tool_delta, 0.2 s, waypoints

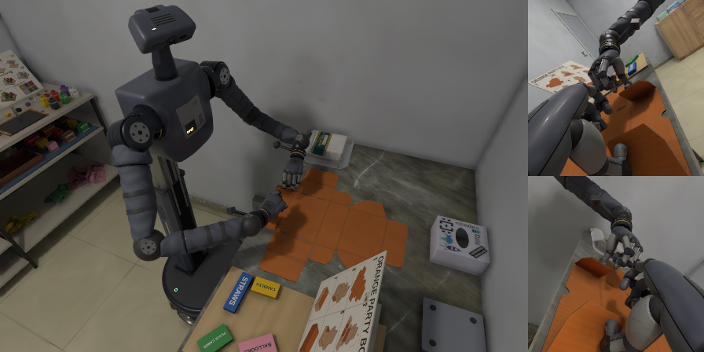R 15 916 832, 27 85 45, 45 -53 72, 28, tips 16 17 106, 16 78 108, 6 43 74, -10 40 66, -21 39 60. L 61 917 935, -16 85 -50, 25 53 81, 29, tips 16 -17 107, 16 -77 107, 6 -44 74, -10 -40 66, -21 -39 60. Base. Camera 1875, -2 67 74, 100 3 0

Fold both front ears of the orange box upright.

R502494525494500500501t500498500m500500499r500500500l500500499 L502506525507499501501t500502500i500500500m500500500r500500500l501500500 B500500500
